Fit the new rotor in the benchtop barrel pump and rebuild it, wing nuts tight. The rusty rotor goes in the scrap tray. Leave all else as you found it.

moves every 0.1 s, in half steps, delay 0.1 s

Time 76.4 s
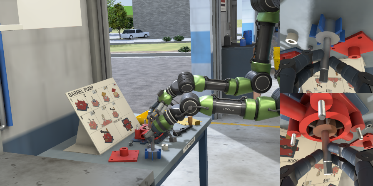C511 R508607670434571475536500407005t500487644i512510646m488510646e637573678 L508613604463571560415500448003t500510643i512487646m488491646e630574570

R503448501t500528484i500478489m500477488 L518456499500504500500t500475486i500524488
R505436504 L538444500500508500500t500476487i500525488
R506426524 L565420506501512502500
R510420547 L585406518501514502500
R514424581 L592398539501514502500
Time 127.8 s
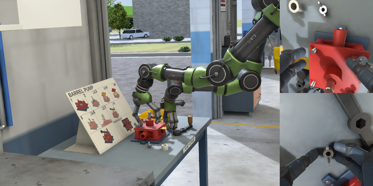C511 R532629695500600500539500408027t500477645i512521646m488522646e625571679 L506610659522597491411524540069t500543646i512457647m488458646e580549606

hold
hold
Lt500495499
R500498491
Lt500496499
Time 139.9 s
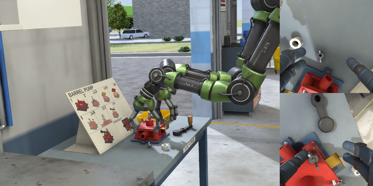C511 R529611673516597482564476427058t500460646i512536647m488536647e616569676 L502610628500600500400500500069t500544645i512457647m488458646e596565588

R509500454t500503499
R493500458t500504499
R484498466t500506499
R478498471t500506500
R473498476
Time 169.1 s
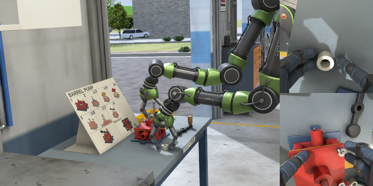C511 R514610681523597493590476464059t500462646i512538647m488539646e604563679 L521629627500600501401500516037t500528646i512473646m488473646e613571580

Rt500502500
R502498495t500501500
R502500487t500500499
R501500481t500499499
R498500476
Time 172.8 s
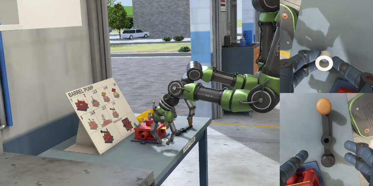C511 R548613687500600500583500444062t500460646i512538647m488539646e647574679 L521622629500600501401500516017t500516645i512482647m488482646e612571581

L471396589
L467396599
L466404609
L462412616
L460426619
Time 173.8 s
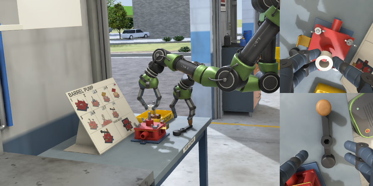C511 R548613688500600500583500444062t500460646i512538647m488539646e647574679 L507593666500600500401500516017t500516645i512482647m488482646e589555607

L501516506
hold
hold
hold
hold
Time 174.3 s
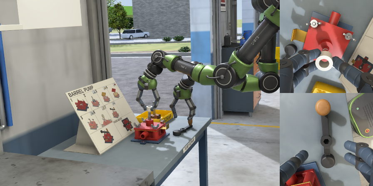C511 R548613687500600500583500444062t500460646i512538647m488539646e647574679 L506596669500600500401500516017t500516645i512482647m488482646e588553609

hold
hold
R502500499 L502498499
R503500501 L500498500
hold
hold
Lt500488496i500514495m500512496
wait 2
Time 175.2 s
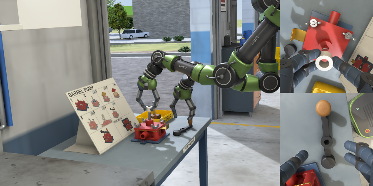C511 R548613688500600500583500444062t500460646i512538647m488539646e647574679 L506596670500600500401500516017t500516645i512483647m488482646e588553609

R501514497t500506500i500494500m500494500 L501500497498498496500
R498530496500502500500t500505500i500497500m500497500 L500504496496498493500
R498552496t500505499i500496500m500496500 L500510496
R498562496t500503500i500497500m500497500 L500518496
R498562496500502500500t500505500i500495500m500495500 L503528496
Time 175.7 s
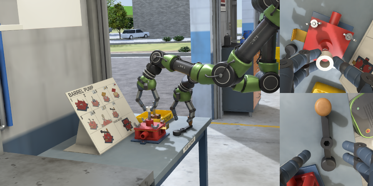C511 R547617688500600500582500443054t500464646i512535647m488535647e648574679 L506596669502600499401503515017t500517645i512483647m488483646e586551610

R501554497t500505500i500495500m500495500 L501532497
R501542497500502500500t500505500i500495500m500495500 L503538496
R504534498t500503499i500497499m500498499 L502540499500500500500
R502522499t500509498i500493499m500493499 L504536498
R502512499t500503500i500498500m500498500 L502528499
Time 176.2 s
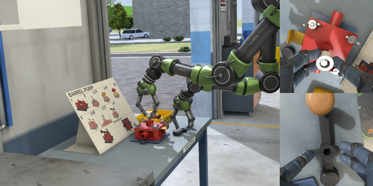C511 R547628687500600500582500442040t500471645i512528646m488529646e648574679 L506604669503600498401504515017t500517645i512483646m488483646e587552610

Rt500507498i500494499m500494499 L502516499
Rt500496501i500502501m500501501
hold
hold
Ri500502500
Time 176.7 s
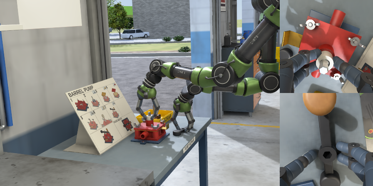C511 R547629687500600500581500442036t500473645i512526647m488526647e648574679 L506607669503600499401504515017t500517645i512483646m488483646e587552610

Ri500502500m500501500
Rt500504500i500496500m500496500 Lt500490497i500510497m500508497
R501500497t500505500i500495500m500495500 L501498497t500497499i500503499m500503499
R501502497t500505500m500495500 L501496497t500501500i500499500m500499500
Rt500505500i500495500m500495500 L501494497t500502500i500498500m500498500
R502502499t500505500i500495500m500495500 L502488499t500503500i500497500m500497500
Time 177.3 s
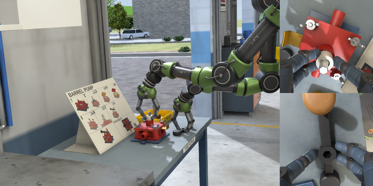C511 R547629687500600500581500442029t500476645i512523647m488522647e648574679 L506606669503600499401504515020t500518645i512482647m488481646e587552610

Rt500505500i500495500m500495500 L502478499t500504500i500496500m500496500
Rt500502500i500495500m500495500 L502466499t500509500i500491500m500491500
Rt500499500i500499500m500498500 L502454499i500493500m500493500
Rt500512496i500491497m500492497 L502446495m500496500
Rt500523489i500483493m500483493 L492444477i500499500
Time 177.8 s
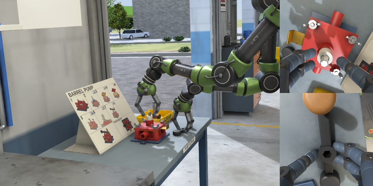C511 R547629687500600500582500442023t500478646i512519647m488518647e648574679 L506601669503600499401503515037t500527646i512473647m488473647e586552610

Rt500532483i500476489m500477489 L481450451
R502500499t500529485 L466464421
R502496499t500526487i500475489m500481492 L457478396
R502492499 L452496381
R502488499t500524489i500476490m500484493 L449506375
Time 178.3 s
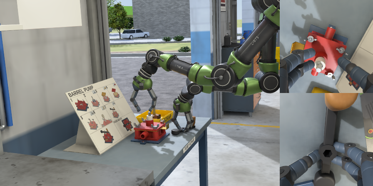C511 R547629687500600500581500442016t500483643i512519646m488514645e648574679 L500594655503600499401504515038t500528646i512473647m488473647e585554604

R502480499t500518493i500481493m500488496 L451514379
R501472497 L454518390
R498456496500498500500 L462514409
R492438493500496500500t500520492i500480492m500487494 L472512431
R480414488500494500500t500522490i500477491m500484493 L485506456
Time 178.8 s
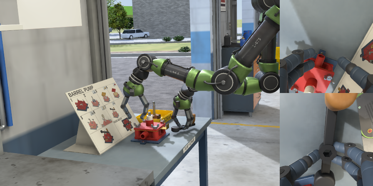C511 R547625687500600500582500442016t500483644i512519646m488514646e648574679 L491596636503600499401504515038t500528646i512473647m488473647e583556596

R468396483500494500500t500525488i500475489m500482492 L495502478498500501500
R453386476502492499500t500526486i500474488m500481491
R438384470500492500500t500526487 L501498497
R424394464500492500500
R411404457500492500500
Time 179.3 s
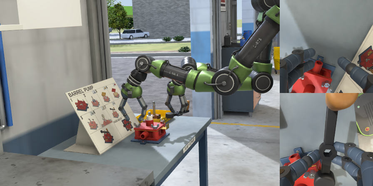C511 R537603683500600500585500447016t500484643i512519646m488514645e635573678 L490597632503600498401503515038t500528646i512473647m488473647e582556594

R399422452500492500500
R390438448500492500500
R386460445500492500500
R390478448500492500500
R406496453501492502500
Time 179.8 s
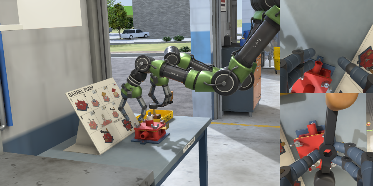C511 R516593673501600500587499451016t500484643i512519646m488514645e612567674 L490597632503600498401503515038t500528646i512473647m488473647e583556594

R428508464501494502500
R455518476
R478524489
R494520497498498501500
hold
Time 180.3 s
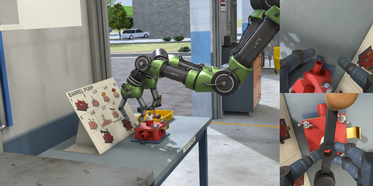C511 R506596669500600500589500454016t500484643i512519646m488514645e604563672 L490597632503600498401503515038t500528646i512473647m488473647e583556594

hold
Rt500525488i500473487
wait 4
R503496501 L503498501
hold
hold
R502496499502494499500
R501496497503484496500
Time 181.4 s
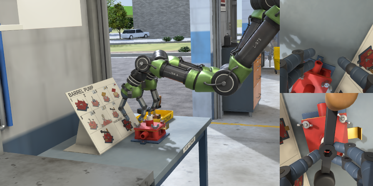C511 R506597669500600500589500454016t500483644i512519646m488514645e605563673 L490597633503600498401503515038t500528646i512473647m488473647e583556594

R500498496504476495500
R500498496503470494500
R500498496503472494500
R501498497
R501502497
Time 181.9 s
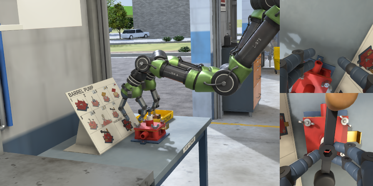C511 R506597668503600502594498467016t500483644i512519646m488514645e604563673 L490597633503600498401503515038t500528646i512473647m488473647e583556594

R502506499
R502510499
R504512498
R504512498
R503514501
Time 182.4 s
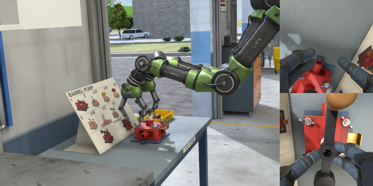C511 R506598668504600503596497471016t500483644i512519646m488514645e604563673 L490597633503600498401503515038t500528646i512473647m488473647e583556594

R502512499
R503514501
R502512499
R503510501t500524489i500472487m500482492
hold
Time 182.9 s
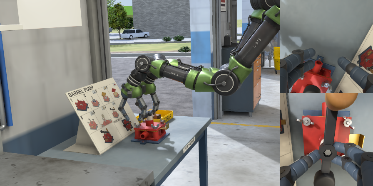C511 R506601668504600503596497471016t500483644i512519646m488514645e605563673 L490597633503600498401503515038t500528646i512473647m488473647e583556594

hold
hold
Rt500521491i500476489m500485493 L512488484500492500500t500502500i500498500m500498500
R502496499t500509497i500489497m500493498 L523474467500486500500t500511500i500489500m500490500
R502492499t500499500i500501500m500501500 L537452446500478500500t500518500i500482500m500482500
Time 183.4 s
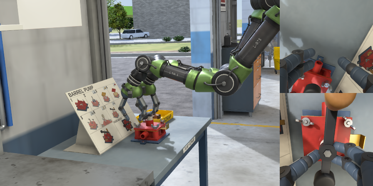C511 R506602668504600503596497471016t500483644i512519646m488514645e605563673 L490597632503600498401503514040t500529646i512472647m488472647e583556594

R502488499t500498500i500502500m500502500 L545434432500476500500
R502478499t500498500i500503500m500503500 L550426425500476500500
R502468499t500497500i500503500m500503500 L549426426500476500500
R504462500t500489500i500510499m500514500 L543440436499476498500
R505460502t500480501i500517500m500522501 L534456450499476498500
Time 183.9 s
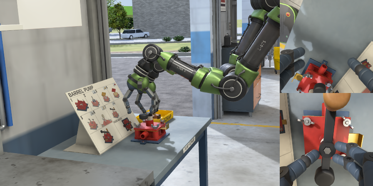C511 R506599668504600503596497471024t500479644i512523647m488518646e604563673 L498585619503600499400503498074t500546646i512455647m488455647e588561589

R512456509500508500500t500477501i500521500m500525501 L521474468
R522452524500516500500m500518500
R542446543500524500500t500491500
R560444565500526500500
R576446582500528500500 L504498500
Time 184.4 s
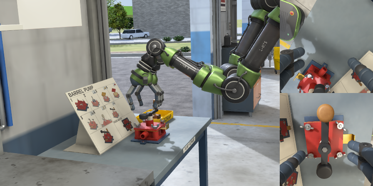C511 R511589673504600502592497462073t500454645i512545647m488545647e605564674 L502580614504600499401504489074t500546646i512455647m488455647e589562587

R586454592500528500500
R591462596500528500500
R593472597500528500500
R593478597501528497500
R593484597501528497500
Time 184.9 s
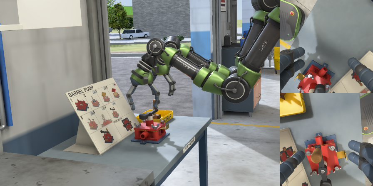C511 R526582690504600501585497447074t500454645i512545647m488545646e613567679 L502580614504600499401504489074t500546646i512455647m488455647e590562587

R589488593502528499500
R583492587502528499500
R570496571502528499500
R552498554502526499500
R531498533500518500500
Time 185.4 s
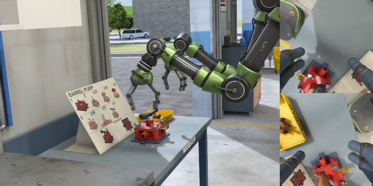C511 R541580707504600500573497432074t500454645i512545647m488545646e623571683 L502580614504600499401504489074t500546646i512455647m488455647e589562587

R517498516
hold
hold
hold
hold
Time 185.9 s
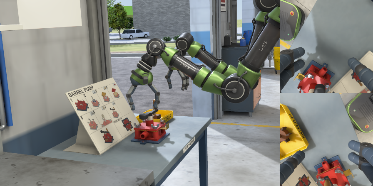C511 R544580710504600500569497428074t500454645i512545647m488545646e625571683 L502580614504600499401504489074t500546646i512455647m488455647e589562587

hold
hold
hold
hold
hold
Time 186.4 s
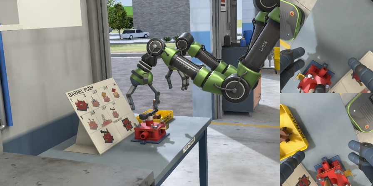C511 R544580710504600500569497428074t500454645i512545647m488545646e625571683 L502580614504600499401504489074t500546646i512455647m488455647e589562587

done
